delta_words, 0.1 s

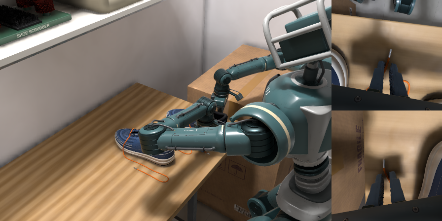R 228 897 1220, 1 100 0, -34 0 -94, 13. L 131 898 1006, -1 100 0, -69 0 -72, 12. Base. Camera 919, -2 57 82, 100 3 0

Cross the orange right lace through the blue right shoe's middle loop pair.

R down 8 ccw 3 L down 6 cw 2 B500500500
